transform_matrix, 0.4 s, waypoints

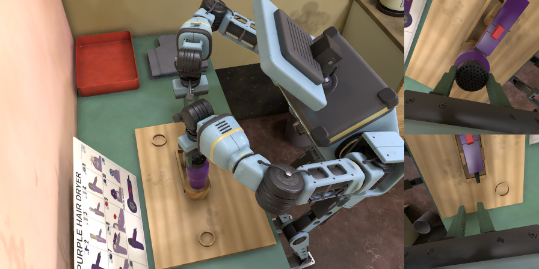R 469 -192 235, 0 -1 -100, 100 -8 0, 22. L 506 8 207, 1 0 -100, -96 -28 -1, 55. Base. Camera 711 700 1183, -20 -61 -76, -95 30 0
right matrix: 0.079 0.997 -0.004 0.469 0.997 -0.079 -0.011 -0.192 -0.011 -0.003 -1.000 0.235; gripper: 0.022
left matrix: 0.277 -0.961 0.009 0.506 -0.961 -0.277 0.000 0.008 0.002 -0.008 -1.000 0.207; gripper: 0.055
base: 0.000 0.000 0.000

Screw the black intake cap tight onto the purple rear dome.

left matrix: 0.057 -0.998 0.004 0.507 -0.998 -0.057 -0.002 0.008 0.002 -0.003 -1.000 0.203; gripper: 0.049
